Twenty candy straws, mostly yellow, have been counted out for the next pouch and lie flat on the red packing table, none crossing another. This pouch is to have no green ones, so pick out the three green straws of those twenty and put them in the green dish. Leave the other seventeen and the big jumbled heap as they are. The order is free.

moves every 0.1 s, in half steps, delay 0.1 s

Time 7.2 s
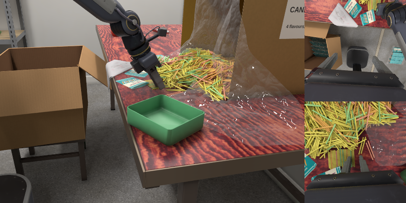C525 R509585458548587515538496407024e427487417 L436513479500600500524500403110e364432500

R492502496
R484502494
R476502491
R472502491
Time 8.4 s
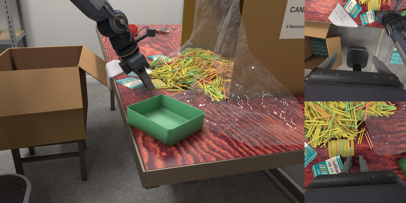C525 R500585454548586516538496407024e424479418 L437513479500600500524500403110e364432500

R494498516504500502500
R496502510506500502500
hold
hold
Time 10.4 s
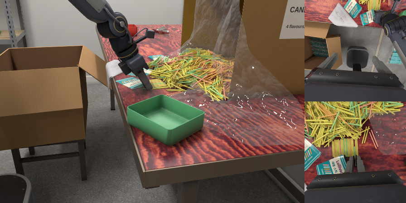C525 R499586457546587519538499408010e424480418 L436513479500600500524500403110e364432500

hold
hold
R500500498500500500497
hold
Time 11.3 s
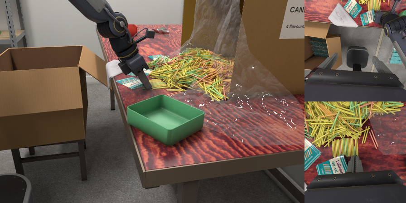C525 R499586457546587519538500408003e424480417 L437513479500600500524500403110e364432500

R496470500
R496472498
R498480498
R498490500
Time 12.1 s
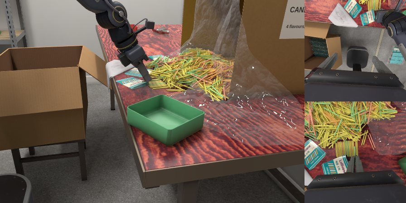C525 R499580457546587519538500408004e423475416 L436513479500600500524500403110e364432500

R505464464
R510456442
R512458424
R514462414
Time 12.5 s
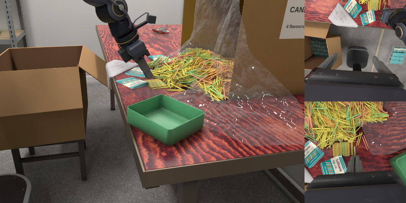C525 R500574450546587519538500408003e423470410 L436513479500600500524500403110e364432500

R514470412
R516476408
R514482410
R514486410
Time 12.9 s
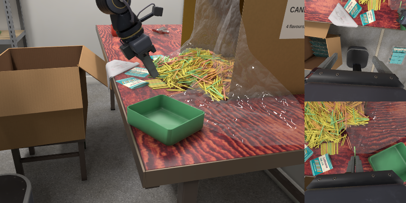C525 R504567431546587519538500408003e424464393 L436513479500600500524500403110e364432500

R514492408
R514502408
R514510408
R514522414
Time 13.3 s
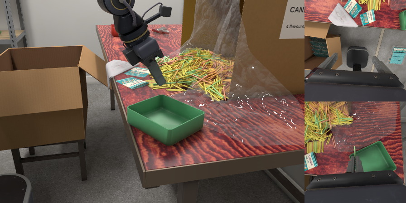C525 R508566411546587519538500408003e425465377 L437513479500600500524500403110e364432500

R514534422
R510552438
R507560456
R503554478500500498500
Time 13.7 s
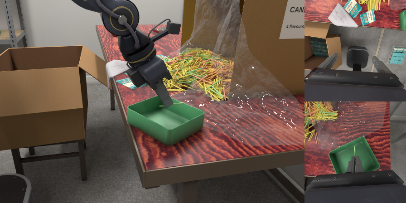C525 R512574394546587519538500408003e427473365 L437513479500600500524500403110e364432500

R500544490
R498528498
R498514500500502500510
R498504500500500500507
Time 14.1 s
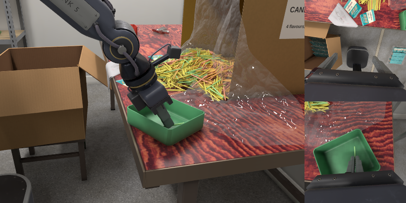C525 R512584391546586519538500408003e429480362 L437513479500600500524500403110e364432500

R498500502500500500500
hold
hold
hold
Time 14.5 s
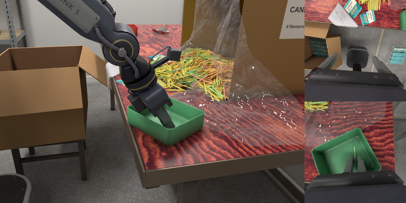C525 R512585391546587519538500408013e429481363 L437513479500600500524500403110e364432500

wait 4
R498498502
hold
hold
hold
R498478502
R498456506500500500514
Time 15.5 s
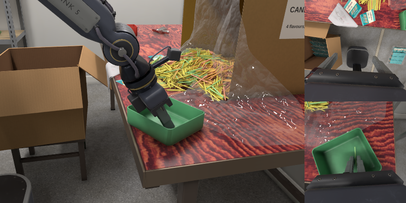C525 R512585391546587519538500407010e429481363 L437513479500600500524500403110e364432500

R495436520
R495426536
R494430560
R494448580
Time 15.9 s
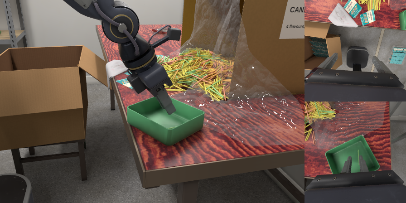C525 R512573395546587519538500407024e427472366 L437513479500600500524500403110e364432500

R494468592
R493482596
R491492598
R491500596498498498500
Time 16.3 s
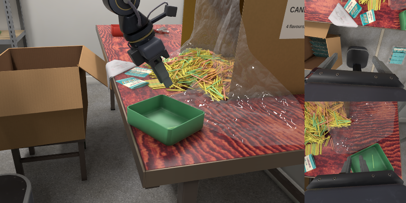C525 R510565414546587519538500408024e426466380 L437513479500600500524500403110e364432500

R491506596
R493510598e504520572
R491516598498500500500e502528572
R492522594
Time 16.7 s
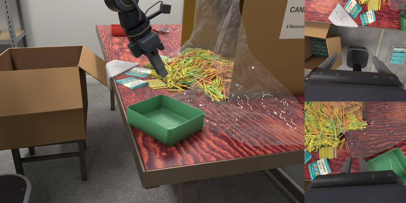C525 R509566435547586519539499408024e426467396 L437513479500600500524500403110e364432500

R492530592498500498500
R494534584498498498500
R494544570
R495548552
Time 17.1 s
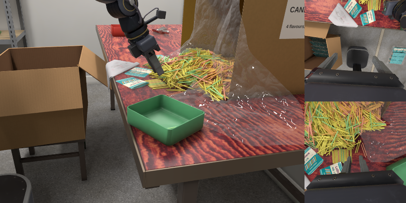C525 R507573456547587517539497408024e425476412 L436513479500600500524500403110e364432500

R497544530498500498500
R498536512
R498522504
R498508500
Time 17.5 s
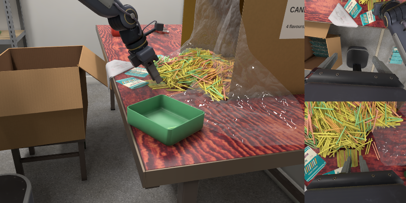C525 R507583464547587516540496408024e425486419 L437513479500600500524500403110e364432500

R498502500
hold
hold
hold
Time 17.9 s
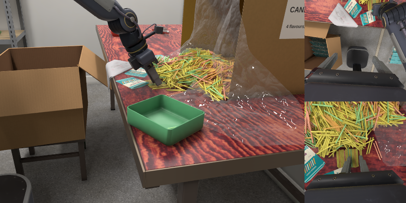C525 R506584464547586516540496408024e425487420 L436513479500600500524500403110e364432500

hold
R498498498
R498498496
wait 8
R498502500
R500506500500498500500
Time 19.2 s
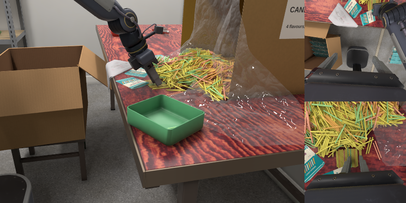C525 R506584463547586516540496408024e426487419 L437513479500600500524500403110e364432500

R500506500
R498504500
R494504498
R490504496
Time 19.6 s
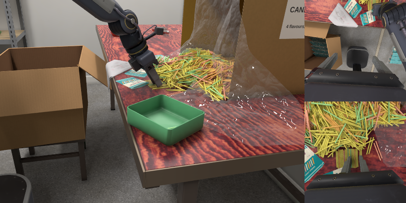C525 R507585464547586517540496409024e426488419 L436513479500600500524500403110e364432500

R484504494
R478504491
R472504487
R470504485
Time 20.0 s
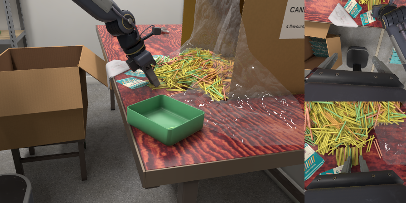C525 R504585463548586517540496409024e425485420 L436513479500600500524500403110e364432500

R472504487
R476504489
R484504494
R490504494
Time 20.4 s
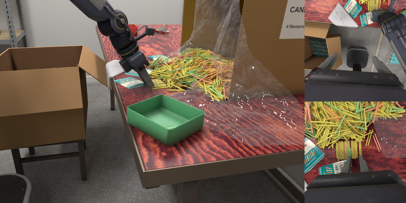C525 R499585461548586517540496409024e423480420 L436513479500600500524500403110e364432500

R494498496
R494494498500500502486
R494494508502500500500
R492496516504500500500
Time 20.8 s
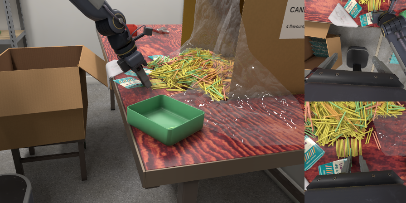C525 R498585460547587517540496409024e423479420 L437513479500600500524500403110e364432500

R492498516504500502500
R496498510506500502500
R498500504
hold
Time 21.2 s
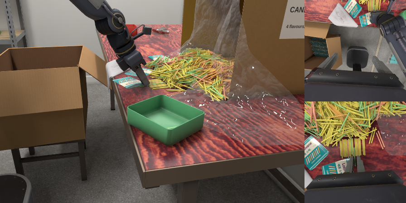C525 R497585463546586520540500409010e423479420 L436513479500600500524500403110e364432500

hold
hold
hold
hold
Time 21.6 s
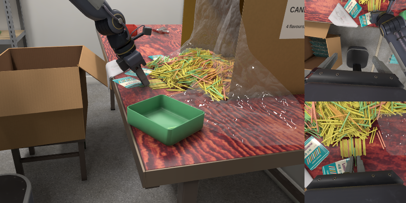C525 R497585463546586520540500409010e423480420 L436513479500600500524500403110e364432500

hold
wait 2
R498502500
R498506500
R498506500
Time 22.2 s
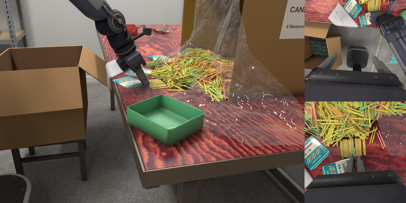C525 R497585463546586520541500409010e423480420 L436513479500600500524500403110e364432500

hold
R498500498498500500500
hold
R498500500500500500497
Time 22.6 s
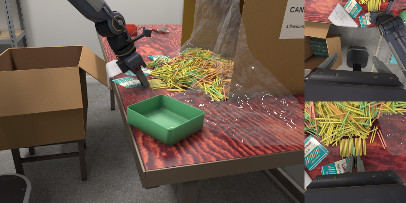C525 R497586463546587520540500409010e423480420 L436513479500600500524500403110e364432500

hold
hold
hold
hold
R500500498500500500497
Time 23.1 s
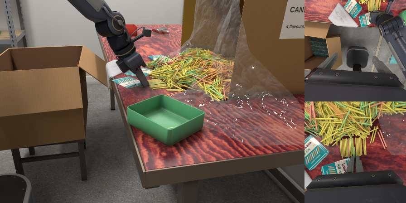C525 R497586463546587520541500409004e423481421 L436513479500600500524500403110e364432500

hold
hold
R500496498500500500506
R500490498
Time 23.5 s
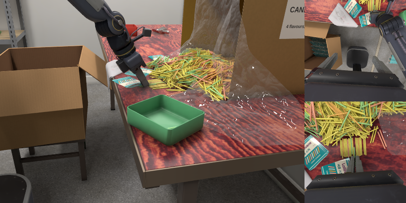C525 R497586463546587520541500409003e423481421 L436513479500600500524500403110e364432500

R498482498
R496472500
R496470500
R496476500
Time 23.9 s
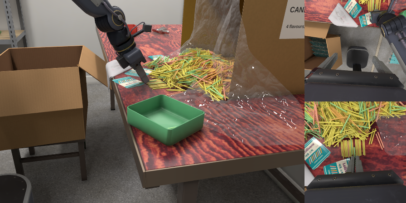C525 R497582463546587520541500409003e423478420 L436513479500600500524500403110e364432500

R496484498
hold
R498498500
hold
hold
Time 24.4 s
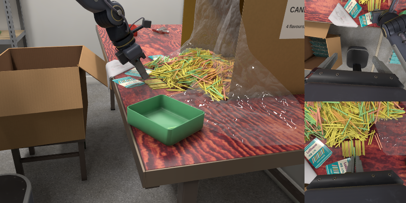C525 R496580463546587520541500409003e422475419 L437513479500600500524500403110e364432500

R500480484500500500490
R505464464
R510456442
R514458424
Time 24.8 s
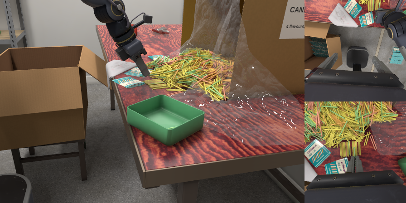C525 R497575458546587520541500409003e422472416 L436513479500600500524500403110e364432500

R516460412
R514470412
R516476410
R518480406
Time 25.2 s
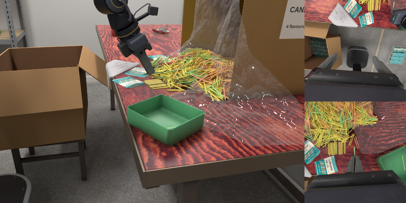C525 R501568440546587520541500409003e423465401 L436513479500600500524500403110e364432500

R518486406
R516494406
R514502410
R516508408
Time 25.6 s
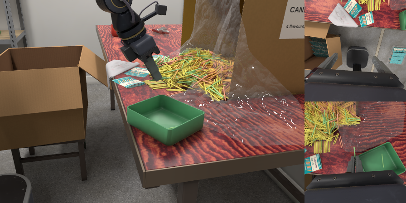C525 R506566419546587520541500409003e425464384 L437513479500600500524500403110e364432500

R516522412
R514536418
R512550440
R507560458
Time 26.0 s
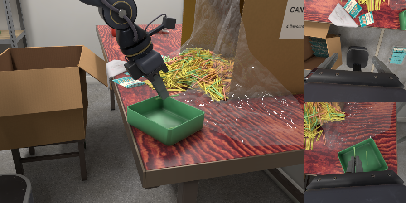C525 R510572401546587520540500409003e426469369 L437513479500600500524500403110e364432500

R503554478
R500542490
R498528496
R496516498500500500510
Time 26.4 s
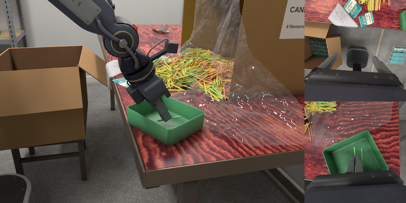C525 R511583396546587520541500409003e429478365 L437513479500600500524500403110e364432500

R498504500500500500508
hold
hold
hold
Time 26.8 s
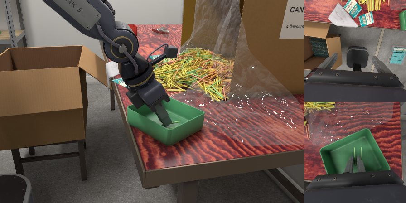C525 R511585396546587520541500409011e430480365 L437513479500600500524500403110e364432500

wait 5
R498498502
R498498504
hold
hold
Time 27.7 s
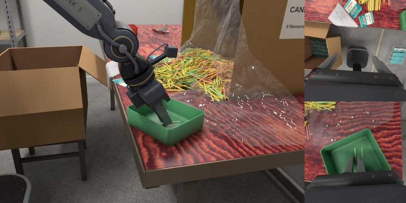C525 R511585397546587520541500409011e430480365 L437513479500600500524500403110e364432500

hold
R498478500
R498456504500500500514
R498436518
R497428534
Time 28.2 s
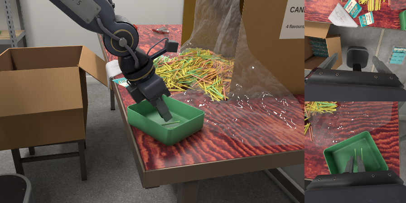C525 R511580397546587520540500409011e429477365 L437513479500600500524500403110e364432500

R496432558
R494448576
R494466588
R496480592
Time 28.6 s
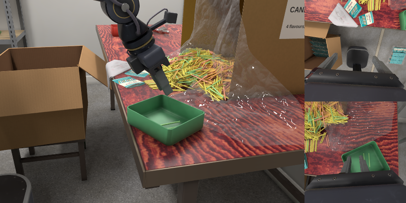C525 R510567408546587520541500409025e426467373 L437513479500600500524500403110e364432500

R496492594e504502568
R493500596498500498500e504508572
R494506594
R494510592
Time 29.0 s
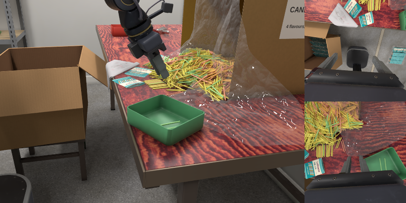C525 R509565429546587520541499409025e426467389 L437513479500600500524500403110e364432500

R496516592498500498500
R496522592
R494530588498500500500
R494536582498500500500
